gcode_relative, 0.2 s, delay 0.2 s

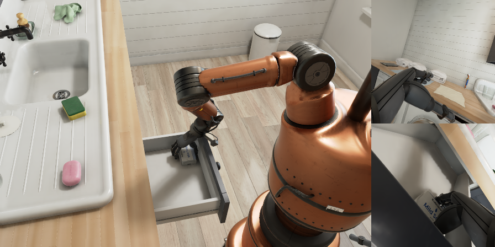R 135 -491 782, -5 3 -100, 72 -69 -5, 72, tips 13 -4 104, 18 81 105, 4 82 105, -10 82 102. L 406 87 1128, 18 -95 -25, -95 -10 -29, 81, tips 13 10 103, 18 -89 104, 3 -89 105, -11 -90 102. Camera 822 -82 1769, -60 -36 -71, -54 84 2

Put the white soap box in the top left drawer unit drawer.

T1 G91 G1 X6.5 Y-2.1 Z39.1 A-0.8 B-1.1 C0.5 S75.0
T1 M100 (thumb) -1.0 1.6 0.4
